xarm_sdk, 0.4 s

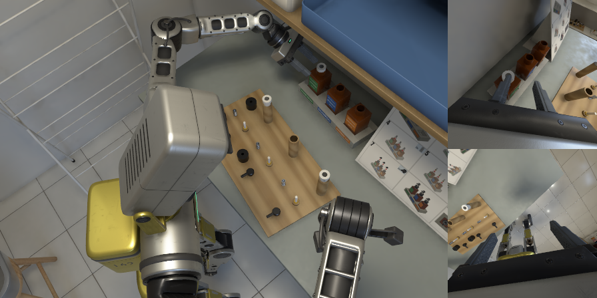R 380 -138 1209, 0 0 -100, 0 -100 0, 110. L 480 483 1015, 64 -46 -62, -59 -81 -1, 45. Base. Camera 242 -325 2049, -6 48 -88, 98 -12 -13
right.set_servo_cartesian([379.6, -138.0, 1209.0, -179.9, 0.0, 0.0])
right.set_gripper_position(850)
left.set_servo_cartesian([479.6, 483.3, 1015.1, -179.1, -51.8, -36.6])
left.set_gripper_position(349)
base.move(0.0, 0.0, 0.0)

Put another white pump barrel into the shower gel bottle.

right.set_servo_cartesian([379.4, -138.1, 1209.1, -179.9, 0.0, 0.0])
left.set_servo_cartesian([374.1, 438.9, 1015.1, -179.6, -51.6, -37.9])
left.set_gripper_position(388)
